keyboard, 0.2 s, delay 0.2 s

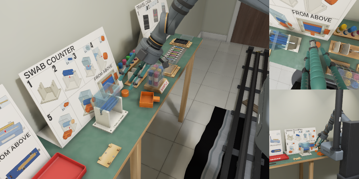R -34 546 779, -52 85 -2, -42 -24 88, 54. Camera 636, -1 61 80, 100 1 0

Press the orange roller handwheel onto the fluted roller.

> f2 w2
